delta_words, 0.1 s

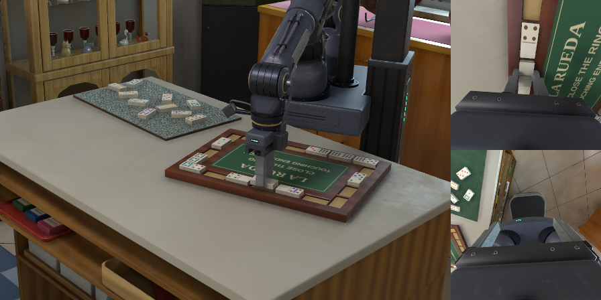R 65 397 2301, 0 100 0, 35 0 94, 110. L 102 672 1481, 0 100 0, 47 0 88, 27. Base. Camera 713, 1 38 92, 100 -3 0

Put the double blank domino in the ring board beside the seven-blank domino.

R tipaway 0 L down 6 close 12
